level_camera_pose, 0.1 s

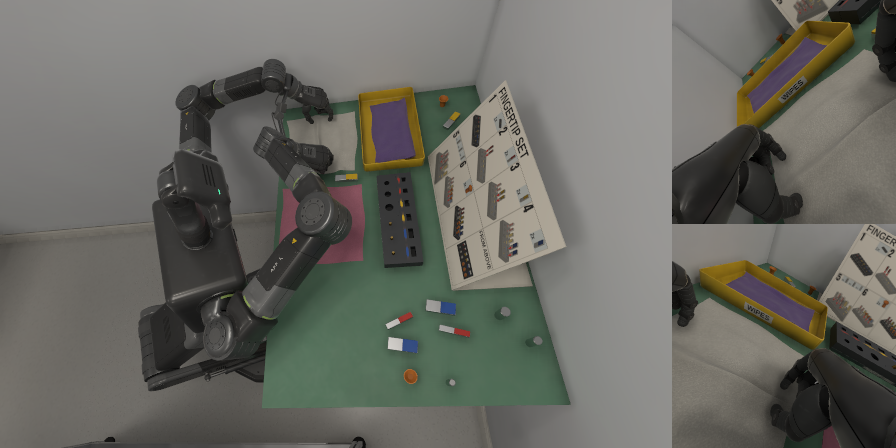R -171 833 636, -1 98 21, 100 0 4, 12, tips 16 30 122, 16 69 124, 7 45 63, -10 42 57, -22 42 52. L -176 831 828, 0 100 7, -100 0 -2, 31, tips 15 -15 124, 15 -78 125, 6 -43 72, -10 -40 64, -21 -39 58. Base. Camera 846, -13 89 45, 99 14 0
R457708409499598521600500504012t500500500i500500500m500500500r500500500l500500500 L456708457500600507400500498031t500500500i500500500m500500500r500500500l500500500 B500500500

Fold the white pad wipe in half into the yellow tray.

R457709409498598521600501505000t500505500i500492499r499501499 L456709457500600507400500498012t501487498i501514498m500500497r500500497l501500498
